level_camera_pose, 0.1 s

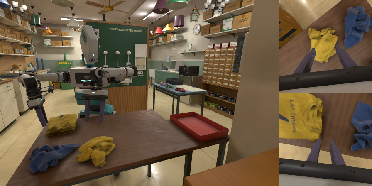R -585 385 785, 10 99 9, 37 5 -93, 30. L -248 324 696, -6 96 -27, -99 -1 16, 70. Base. Camera 1306, 0 24 97, 100 0 0
R354596446510599509537505407030 L438581424494596473401499516070 B500500500

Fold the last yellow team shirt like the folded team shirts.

R354596446509599509537505407030 L442582423483594469402486514064
